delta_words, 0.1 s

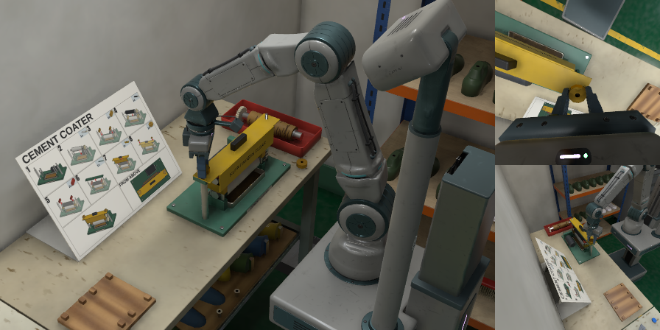R -106 1025 1278, 0 100 0, -9 0 -100, 31. Base. Camera 1208, 0 62 78, 100 -1 0

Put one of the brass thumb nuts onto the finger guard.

R down 2 near 1 ccw 12 open 15
